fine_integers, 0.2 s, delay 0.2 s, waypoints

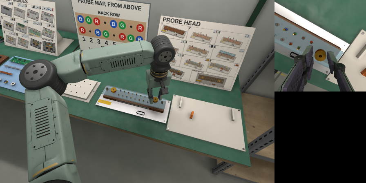R 695 -71 79, 0 0 -100, 48 -88 0, 30. Base. Camera 280 -122 621, 60 20 -77, 30 -95 -1
69511,-7083,7880,-30420,-7739,-60,2973,0,0,0

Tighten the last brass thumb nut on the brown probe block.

69511,-7083,7780,-27777,-14784,-27,2976,9,-42,0
